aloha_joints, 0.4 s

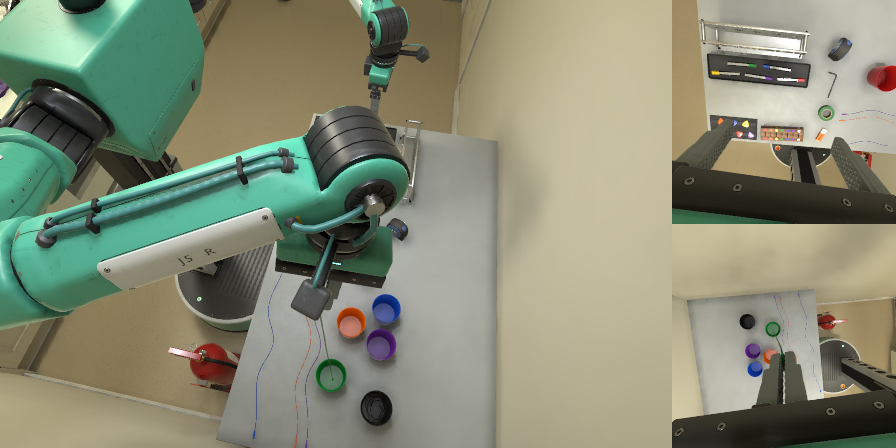R joints 134 43 -119 82 108 -109 -69, 604 -380 736, -8 -28 -96, -98 -15 12, 4. L joints 76 54 -78 109 82 -93 54, 556 272 428, 0 0 -100, 0 -100 0, 110. Torso joints 917. Camera 656 -499 1182, -13 44 -89, 96 28 0
[1.332, 0.936, -1.367, 1.900, 1.435, -1.619, 0.944, 1.00, 2.333, 0.744, -2.080, 1.432, 1.889, -1.911, -1.207, 0.04, 0.917]

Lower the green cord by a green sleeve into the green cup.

[1.332, 0.936, -1.367, 1.899, 1.435, -1.620, 0.944, 1.00, 2.332, 0.744, -2.080, 1.432, 1.889, -1.911, -1.207, 0.00, 0.917]
